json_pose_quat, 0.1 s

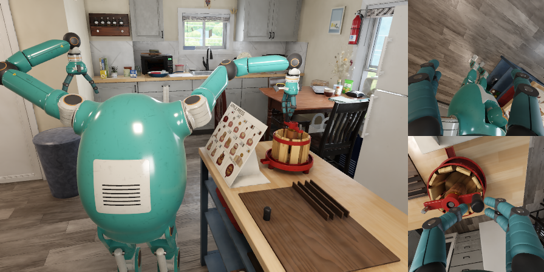R 265 -674 261, 4 -3 -100, 100 5 4, 30, tips 0 -24 145, 12 23 147, -12 24 147. L 323 323 339, 0 0 -100, 64 -77 0, 126, tips 0 75 145, 12 -74 147, -12 -74 147. Base. Camera -942 -246 605, 93 -2 -36, -2 -100 1
{"right": {"position": [0.265, -0.674, 0.261], "rotation": [0.027, 0.690, 0.723, 0.004], "gripper": 0.030, "thumb": [0.000, -0.024, 0.145], "index": [0.012, 0.023, 0.147], "middle": [-0.012, 0.024, 0.147]}, "left": {"position": [0.323, 0.323, 0.339], "rotation": [0.002, 0.941, 0.340, -0.001], "gripper": 0.126, "thumb": [0.000, 0.075, 0.145], "index": [0.012, -0.074, 0.147], "middle": [-0.012, -0.074, 0.147]}, "base": [0.000, 0.000, 0.000]}

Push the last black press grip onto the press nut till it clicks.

{"right": {"position": [0.256, -0.670, 0.280], "gripper": 0.033, "thumb": [0.000, -0.026, 0.145], "index": [0.012, 0.024, 0.147], "middle": [-0.012, 0.025, 0.147]}, "left": {"position": [0.323, 0.324, 0.338]}}
